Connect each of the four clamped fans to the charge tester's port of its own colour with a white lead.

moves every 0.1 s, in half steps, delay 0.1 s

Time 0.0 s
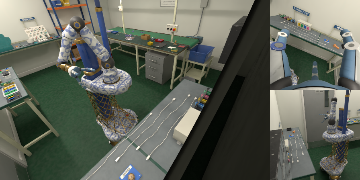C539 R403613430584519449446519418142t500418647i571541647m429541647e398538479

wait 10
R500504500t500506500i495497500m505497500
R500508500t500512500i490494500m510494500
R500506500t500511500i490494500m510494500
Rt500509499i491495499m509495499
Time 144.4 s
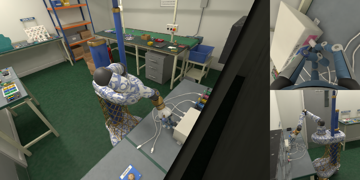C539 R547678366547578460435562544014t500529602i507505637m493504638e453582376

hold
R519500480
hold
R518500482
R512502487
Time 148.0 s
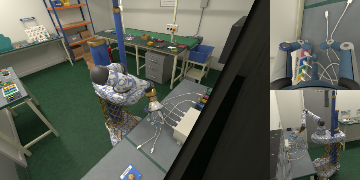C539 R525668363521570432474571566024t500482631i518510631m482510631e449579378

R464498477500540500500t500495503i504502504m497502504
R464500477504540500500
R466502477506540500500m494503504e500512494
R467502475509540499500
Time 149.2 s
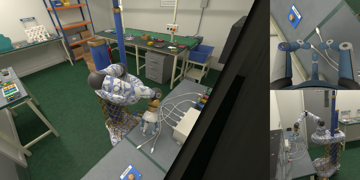C539 R502671349473584452539555574026t500479633i518511633m482510633e444586376

R474530479516534487500
R477540482514534486500
R480546485512534487500
R487548490509530489500e486544492
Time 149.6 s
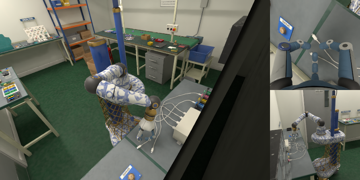C539 R496678345471591470561542567026t500479633i518511633m482510633e439592375

R494544493506524492500e492540492
R497528497502514496500
R500510500
hold
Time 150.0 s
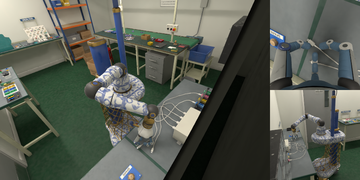C539 R494687343472594479575535557026t500479633i518511633m482510633e437599373

hold
Rt500504504
Rt500514506
Rt500520497
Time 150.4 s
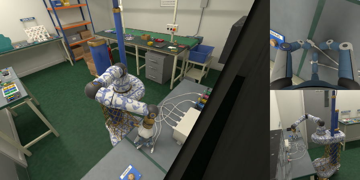C539 R494687344472594479575535557023t500484637i518511633m482510633e437599373

Rt500527484
Rt500526481
Rt500523479
Rt500519479
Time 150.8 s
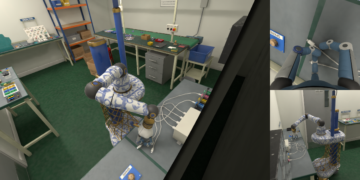C539 R494687344472594479575535557023t500517618i518511633m482510633e437599373

hold
hold
R499502497501502498500
R498504495501506498500
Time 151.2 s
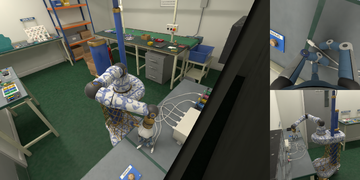C539 R494687344472594479575535557031t500528603i518511633m482510633e437599373

R497506492500510500500
R495506491500510500500
R495506491501510498500
R497506492
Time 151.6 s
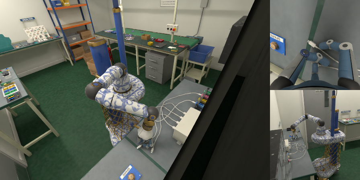C539 R493689342472594481579534551031t500529602i518511633m482510633e437601373

R500510496500504500500
R500512500
R500510500
R500508500
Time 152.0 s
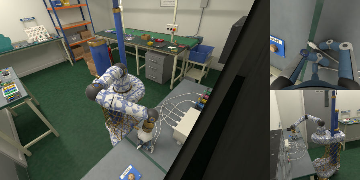C539 R493691341471594482580534550031t500529603i518511633m482510633e438602373

R502506501
R500500500
hold
hold
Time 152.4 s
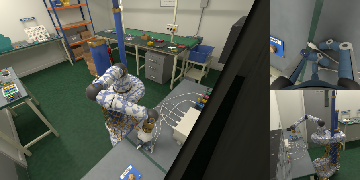C539 R493691341471594482580534550031t500529602i518510632m482510632e438602373

hold
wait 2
R502498501
hold
hold
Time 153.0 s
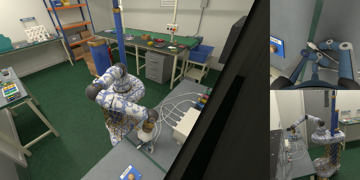C539 R493691341471594482580534550031t500529602i518510633m482510632e438602373

hold
Ri490495502m510495502
hold
Ri490494501m511494500
Ri489494500m513493496
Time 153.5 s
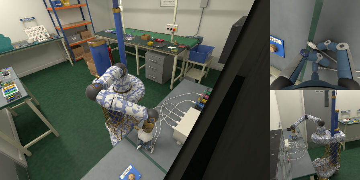C539 R493691341471594482580534550022t500529602i512507635m488507635e438602373

Ri487493495m513492494
Ri485493492m514492492
Rt500500499i486495491m515494490
Ri486498491
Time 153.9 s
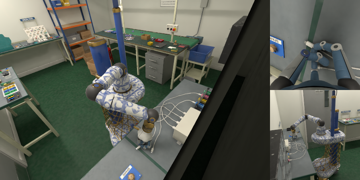C539 R493691341471594482580534550012t500529602i507500636m493500635e438602373

Ri486500492m515498490
Rt500500501
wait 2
R508480518
R522462537499498502500
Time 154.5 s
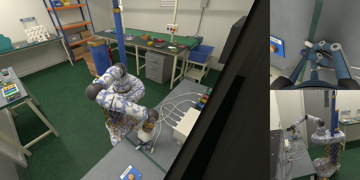C539 R493691342471594482580534550012t500529603i507498636m493499635e438601373

R539452557498492504500
R554452568497486507500e543472496
R567456578494480508500e565474494
R574464578493476512500e583478493
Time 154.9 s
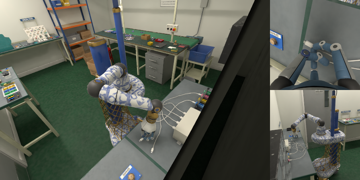C539 R502681354470593478575537555012t500529603i507498636m493499635e447594372

R577472580490472513500e598478497
R580476579488470512500e607482503
R581480577488468514500e614490508
R579484576486466514500
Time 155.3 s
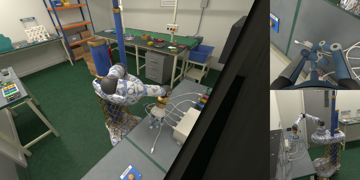C539 R517675368468588465561547564012t500529603i507498636m493499635e463591372

R580488574487466512500e622472535
R580488574488464508500
R581488572489464506500
R579490571490462504500e597476558
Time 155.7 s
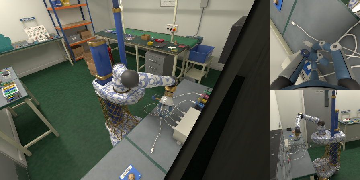C539 R534672384472581449539558571012t500529603i507498636m493499635e488587379

R580490574492462503500
R580490574496460500500
R577492571500460500500
R574494572503460499500e549506538
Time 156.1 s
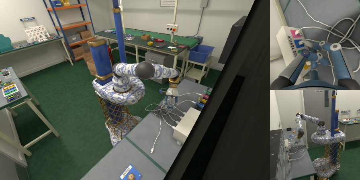C539 R554670401488577437514564576012t500529603i507498636m493499635e510583393

R575494574507460499500e543510533
R573496574511460500500e536512528
R570498572513462501500e531512526
R567502573517464501500e528514522
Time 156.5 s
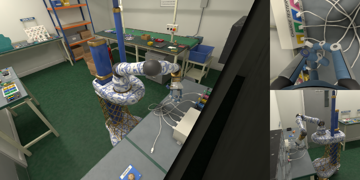C539 R570669416505580440491560579012t500529603i507498636m493499635e518586399

R564506576519464501500e526516521
R561510577520464504500e528524520
R555516581519464506500
R553524580521466507500
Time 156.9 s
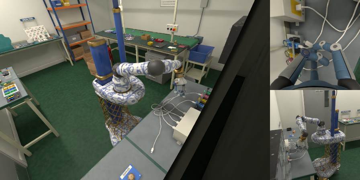C539 R584670433516587454468549581012t500529603i507498636m493499635e525590405

R564526576520466508500
R577526571518466509500e539546538
R590522561516468509500e541548547
R596518550514470508500e539550553
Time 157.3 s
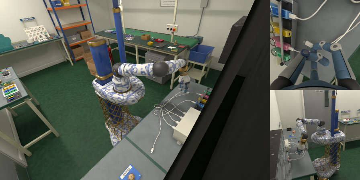C539 R596675448518593468448537577012t500529603i507498636m493499635e531596411

R594514541511474505500e538542561
R586514533509478504500
R573510523506484500500
R557506515503488499500
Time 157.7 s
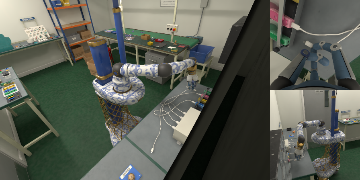C539 R616679458518596479432527568012t500529603i507498636m493499635e539605424

R532502507
hold
hold
hold
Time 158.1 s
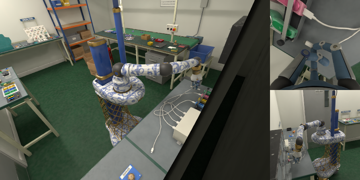C539 R623680460519596481428527564012t500529603i507498636m493499635e542608432

hold
hold
R510498487510506491500
R520496478519514486500
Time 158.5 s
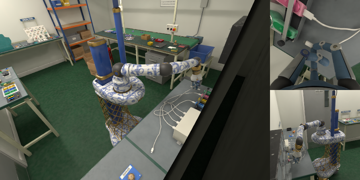C539 R624680460520596481429527565012t500529603i507498636m493499635e542608431

R518496477515512489500
R511498489506504496500
hold
R501500498
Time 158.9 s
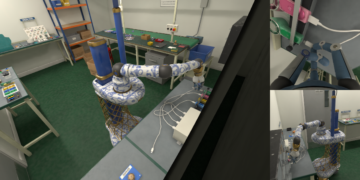C539 R627679456525596488435525571012t500529603i507498636m493499635e540609426

hold
R500500500
hold
R503500499
R504502495
